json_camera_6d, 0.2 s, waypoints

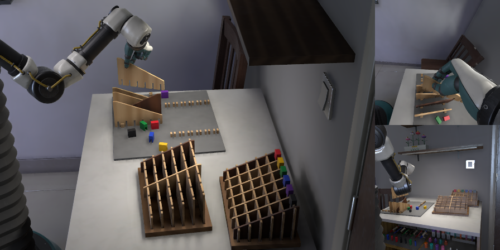R -199 -209 1953, -35 70 63, 32 -54 78, 0, tips 15 38 124, 23 52 126, 6 53 126, -10 43 56, -22 42 51. Base. Camera 1067, -1 -85 -53
{"arm": {"position": [-0.199, -0.209, 1.953], "rotation": [-0.882, -0.470, 0.037, 0.321, -0.542, 0.777], "gripper": 0.000, "thumb": [0.015, 0.038, 0.124], "index": [0.023, 0.052, 0.126], "middle": [0.006, 0.053, 0.126], "ring": [-0.010, 0.043, 0.056], "little": [-0.022, 0.042, 0.051]}, "base": [0.000, 0.000, 0.000]}

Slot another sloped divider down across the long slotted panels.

{"arm": {"position": [-0.178, -0.187, 1.914], "rotation": [-0.765, -0.600, 0.234, 0.578, -0.481, 0.659], "gripper": 0.000, "thumb": [0.017, 0.055, 0.118], "index": [0.021, 0.044, 0.122], "middle": [0.005, 0.045, 0.122], "ring": [-0.010, 0.044, 0.055], "little": [-0.022, 0.042, 0.051]}, "base": [0.000, 0.000, 0.000]}
